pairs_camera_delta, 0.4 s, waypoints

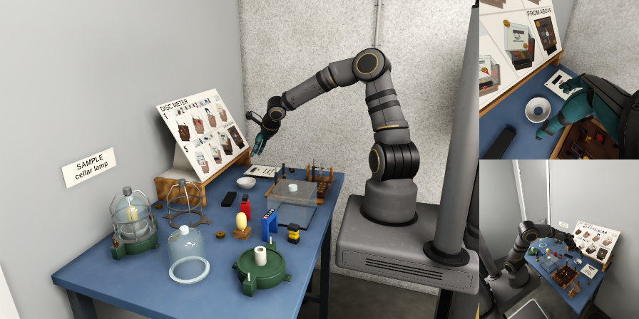R 58 -24 1219, -43 88 22, 25 -12 96, 81, tips 13 -10 103, 18 89 104, 3 90 105. Base. Camera 532, -6 -94 -33

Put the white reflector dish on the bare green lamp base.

position x=-31 y=+108 z=+57 rotation rx=+10.1 ry=+3.6 rz=-13.2 index index_x=+0 index_y=+0 index_z=+0 | base forward=+0 left=+0 turn_left=+0.0
